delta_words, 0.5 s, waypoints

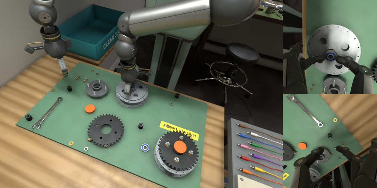R -283 480 520, 0 100 0, -51 0 86, 32, tips 0 -26 145, 23 103 129, 0 24 147, -23 102 129. L 12 555 512, 14 98 13, -24 16 -96, 25, tips 0 24 129, 23 -78 145, 0 -19 131, -23 -78 145. Base. Camera 626, 8 76 65, 99 -10 0

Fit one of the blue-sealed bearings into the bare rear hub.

R right 0 open 1t500499500i500500500m500500500r500499501 L left 2 down 4 near 2 tipaway 0 close 15t500492496i500500500m500511495r500500500 B499500500
